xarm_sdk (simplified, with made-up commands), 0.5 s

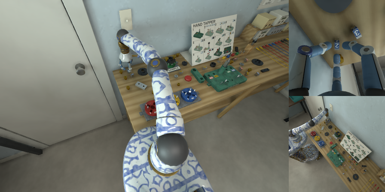R 699 -19 42, 0 0 -100, -62 78 0, 29, tips 0 -23 146, 19 11 146, -20 11 146. Base. Head -22 55. Camera 7 124 674, 53 -21 -82, -37 -93 0
arm.set_servo_cartesian([698.8, -18.6, 42.4, 180.0, 0.4, -141.3])
arm.set_gripper_position(175)
arm.move_thumb(0.0, -22.6, 146.2)
arm.move_index(19.5, 11.5, 146.3)
arm.move_middle(-19.7, 11.2, 146.4)
base.move(0.0, 0.0, 0.0)
head.move(-21.9, 55.0)

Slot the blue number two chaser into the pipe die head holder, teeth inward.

arm.set_servo_cartesian([699.1, -17.9, 26.3, 180.3, 0.1, -141.4])
arm.set_gripper_position(176)
arm.move_index(19.5, 11.6, 146.3)
arm.move_middle(-20.1, 11.9, 146.6)
base.move(0.0, 0.2, 0.0)
